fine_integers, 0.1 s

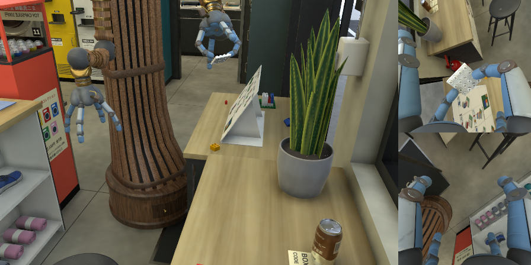R 444 -501 898, 12 0 -99, -70 -71 -8, 195, tips 0 -110 179, 109 0 179, 0 109 179, -109 0 179. L 719 -62 1177, 53 -25 -81, -37 -93 4, 52, tips 0 36 165, 140 0 162, 0 -35 165, -143 0 160. Base. Camera 1656 -921 1487, -70 56 -45, 63 78 0
44441,-50080,89773,-28612,11754,-1674,19540,0,-10960,17892,10940,3,17898,-2,10940,17898,-10939,2,17899,71880,-6161,117673,28060,-5283,8838,5155,0,3590,16539,14048,1,16247,15,-3525,16531,-14274,2,16024,0,0,0

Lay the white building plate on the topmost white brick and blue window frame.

44421,-50096,89777,-28612,11754,-1673,19540,0,-10955,17894,10935,3,17900,-2,10935,17900,-10935,2,17900,77041,-6267,118062,27589,-4358,9971,5322,0,3531,16478,14661,0,15688,15,-3645,16626,-14635,2,15696,4,-8,1
